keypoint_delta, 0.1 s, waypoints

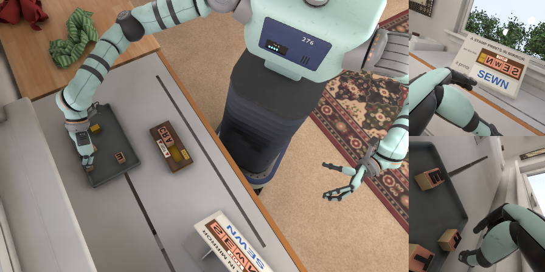R -342 828 301, -37 90 -24, 49 -4 -87, 22, tips 12 15 105, 12 63 105, 6 37 62. L 398 790 236, -92 36 14, 18 9 98, 81, tips 13 10 103, 18 -89 104, 3 -89 105. Base. Camera 1673, 4 90 43, 100 -4 0

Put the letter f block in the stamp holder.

R500528500502501496498501504t500500500i500500500m500500499 L501501500500499499500499499 B500501501
